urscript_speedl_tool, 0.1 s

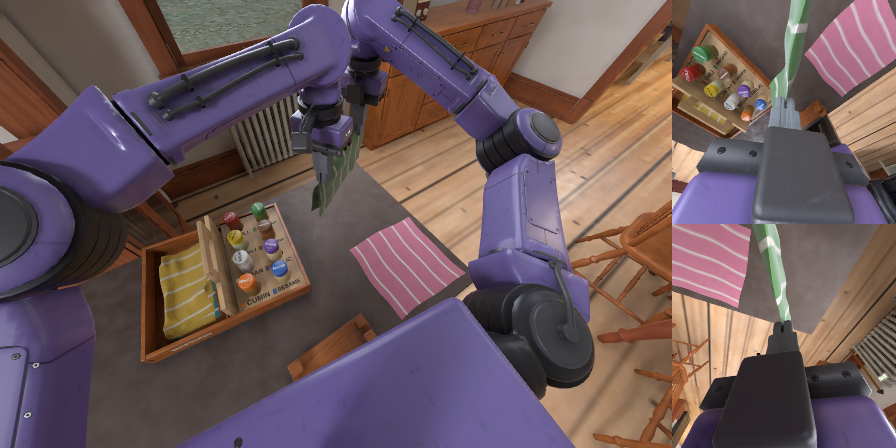R 54 319 514, -1 100 -1, -90 0 44, 2. L -25 320 349, -1 100 -1, 90 0 -44, 2. Base. Head -25 55. Camera 638, 0 82 57, 100 0 0

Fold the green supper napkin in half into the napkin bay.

speedl(in_tool([0.000, 0.000, 0.000, 0.00, 0.00, 0.00]), a=5) # right
rq_move(247) # right
speedl(in_tool([0.000, 0.000, 0.000, 0.00, 0.00, 0.00]), a=5) # left
rq_move(247) # left
set_base([0.001, 0.000, 0.60])
set_head([0.00, 0.00])
